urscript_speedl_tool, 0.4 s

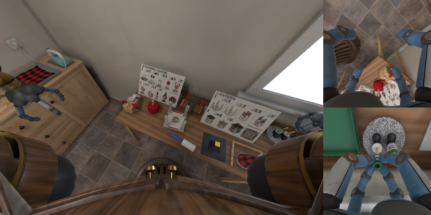R 965 702 280, 0 100 -1, -35 1 94, 17, tips 0 -18 178, 18 0 179, 0 19 178, -18 0 179. L -648 525 336, 0 100 0, -89 0 45, 130, tips 0 75 179, 74 0 179, 0 -74 179, -75 0 179. Base. Head 0 57. Camera 868, 0 84 54, 100 0 0

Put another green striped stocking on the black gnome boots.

speedl(in_tool([-0.001, 0.001, 0.012, 0.00, 0.00, 0.00]), a=5) # right
rq_move(252) # right
set_thumb([0.000, 0.000, 0.000]) # right
set_index([0.000, 0.000, 0.000]) # right
set_middle([0.000, 0.000, 0.000]) # right
set_ring([0.000, 0.000, 0.000]) # right
speedl(in_tool([0.000, 0.000, 0.000, 0.00, 0.00, 0.00]), a=5) # left
rq_move(85) # left
set_thumb([0.000, 0.000, 0.000]) # left
set_index([0.000, 0.000, 0.000]) # left
set_middle([0.000, 0.000, 0.000]) # left
set_ring([0.000, 0.000, 0.000]) # left
set_base([0.000, 0.000, 0.000])
set_head([0.00, 0.00])
